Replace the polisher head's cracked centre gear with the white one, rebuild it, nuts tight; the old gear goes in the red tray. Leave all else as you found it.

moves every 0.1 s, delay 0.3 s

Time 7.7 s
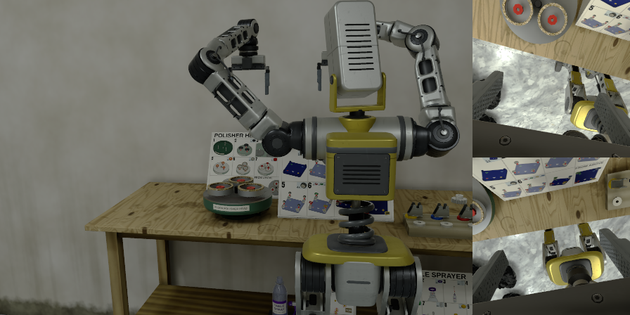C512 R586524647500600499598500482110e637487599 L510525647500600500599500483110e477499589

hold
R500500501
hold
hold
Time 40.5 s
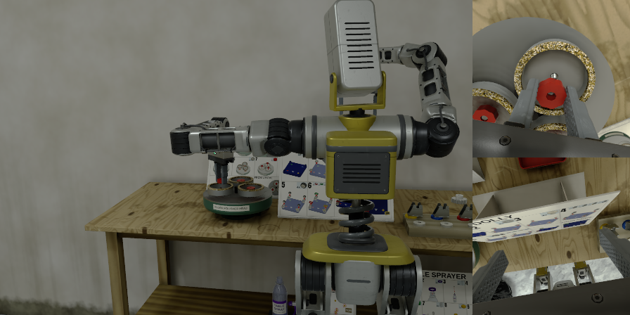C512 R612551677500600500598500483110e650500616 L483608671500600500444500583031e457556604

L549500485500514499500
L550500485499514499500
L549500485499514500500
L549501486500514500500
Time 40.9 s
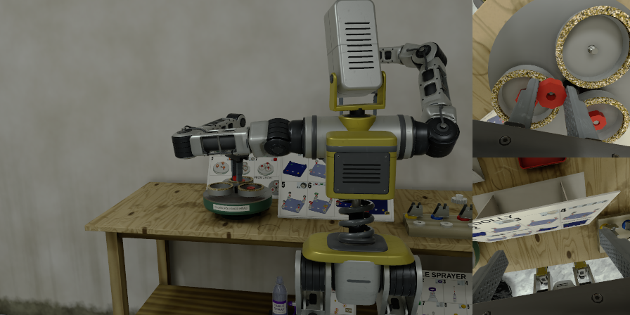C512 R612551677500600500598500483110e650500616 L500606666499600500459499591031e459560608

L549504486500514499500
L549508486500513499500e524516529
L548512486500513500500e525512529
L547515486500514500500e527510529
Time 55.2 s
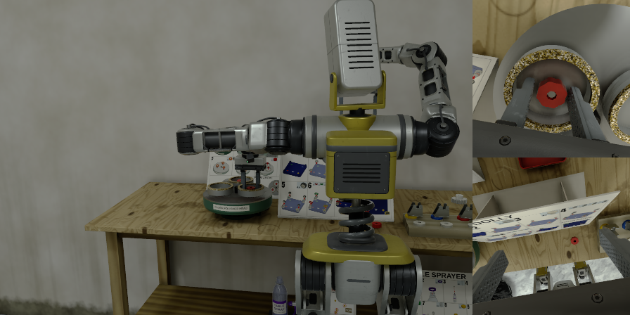C512 R612551677500600500598500483110e650499616 L510616665500600500403500526040e461558613

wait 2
L500500500500477500500e500497501
L500500500500454500500
L500500500500446500500
L500500500500445500500
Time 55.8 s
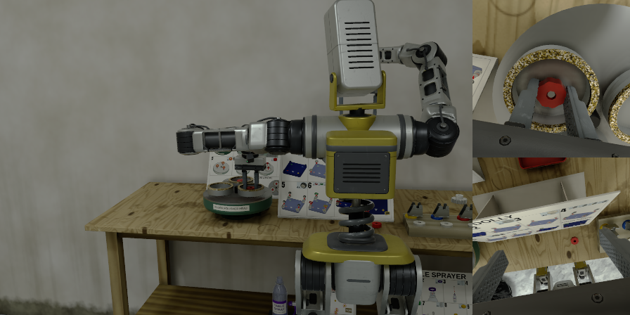C512 R612551677500600500598500483110e650499616 L510617665500600500403500526030e461558613

L500500500500445500500
L500500500500445500500
L500500500500445500500
L500500500501445500500
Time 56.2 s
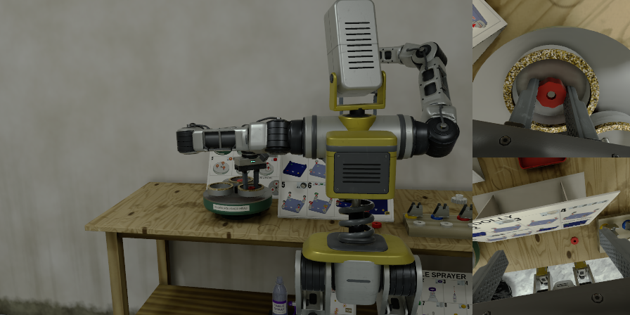C512 R612551677500600500598500483110e650500616 L510616665500600500412500453030e461558613

L500500500501445500500
L500500500500445500500
L500500500500445500500e500497501
L500500500500445500500
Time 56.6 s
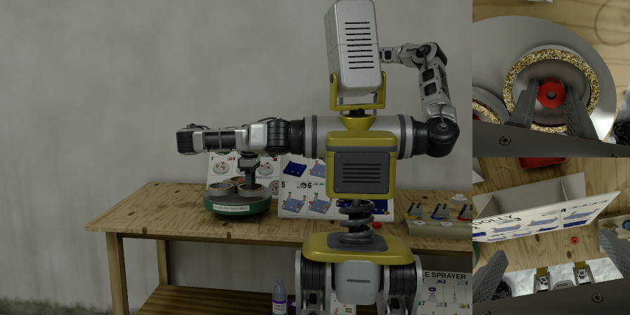C512 R612551677500600500598500483110e650500616 L510616665500600500476500403030e461558613

L500500500500445500500
L500500500500445500500
L500500500500445500500
L500500500500445500500
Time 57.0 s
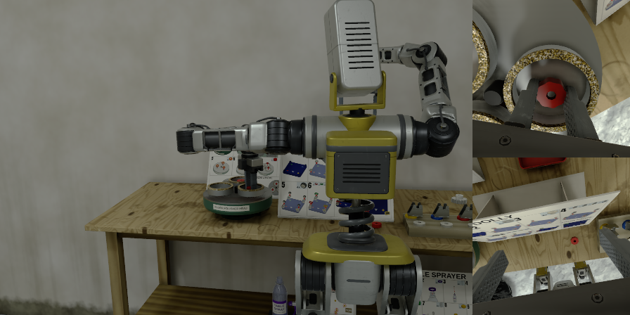C512 R612551677500600500598500483110e650500616 L510616665500600500556500417030e461557613

L500500500500445500500
L500500500500445500500
L500500500500445501500
L500500500500445501500
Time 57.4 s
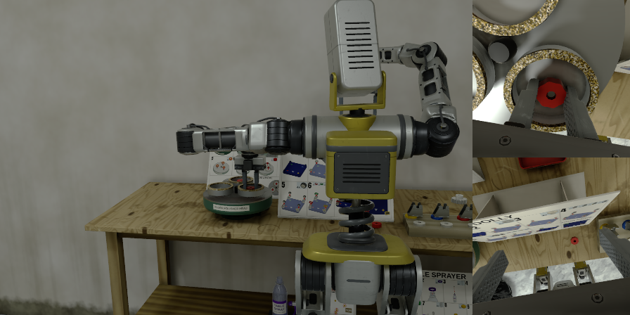C512 R612551677500600500598500483110e650500616 L510616665500600500599500485030e461558613

L500500500500445500500e500497501
L500500500500445501500
L500500500500445501500
L501500500500445500500
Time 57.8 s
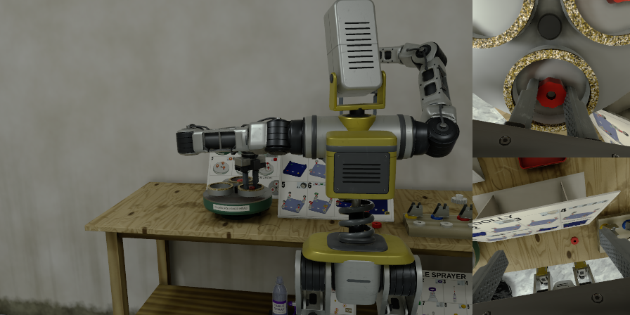C512 R612551677500600500598500483110e650500616 L510616665500600500584500555030e461558613

L501500500500445500500
L501500500500448500500
L501500500500463500500
L500500500500481500510
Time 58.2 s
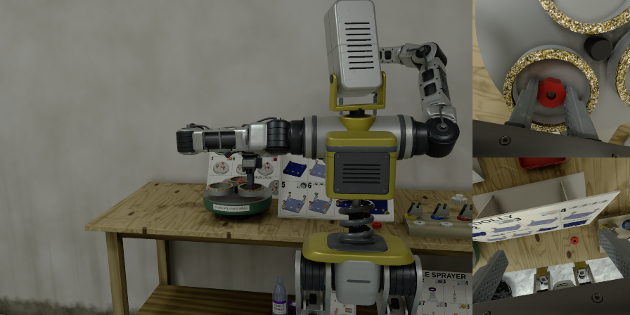C512 R612551677500600500598500483110e650500616 L510616665500600500505500600030e461558613

L501500500500493500500
L500500500500498500500
hold
hold
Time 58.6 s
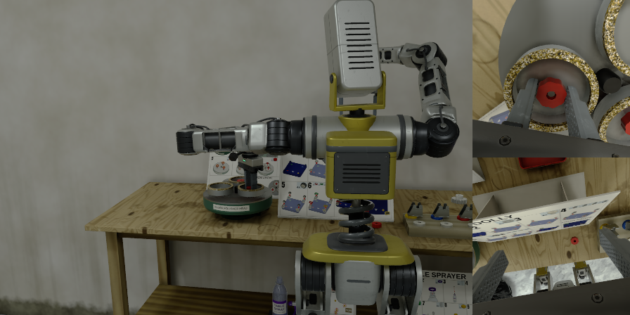C512 R612551677500600500598500483110e650500616 L510616665500600500452500587040e461558613

hold
L500500500500523500500
L500500500500546500500
L500500500500555500500
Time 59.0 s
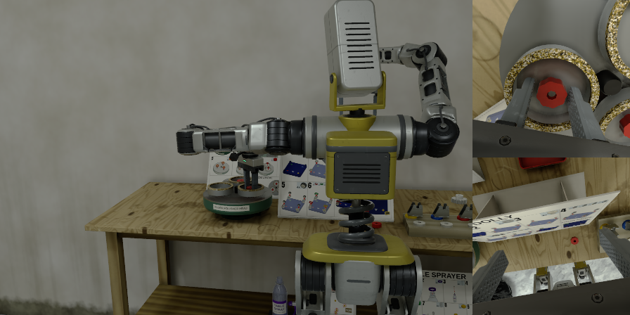C512 R612551677500600500598500483110e650500616 L510616665500600500450500587040e461558613

L500500500500555500500
L500500500500555500500
L500500500500555500500e500496501
L500500500500555500500
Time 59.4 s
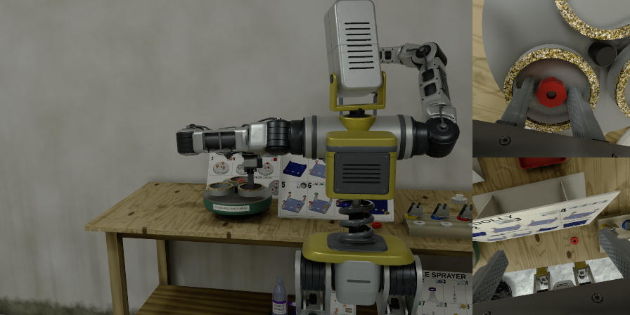C512 R612551677500600500598500483110e650500616 L510616665500600500513500599040e461558613

L500500500500555500500
L500501500499555501500
L500500500500555501500
L500499500500555500500
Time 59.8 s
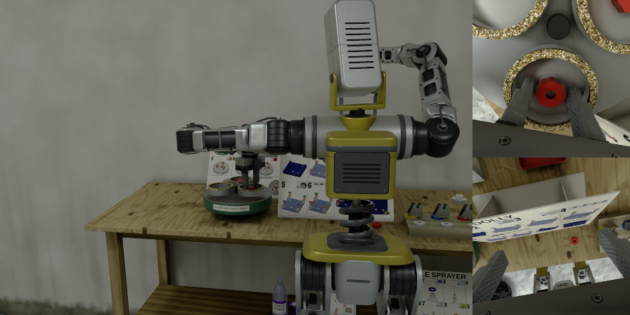C512 R612551677500600500598500483110e650500616 L510616665500600500582500557040e460557613

L500499500500555500500
L500500500500555500500
L500501500500555500500
L500501500499555500500
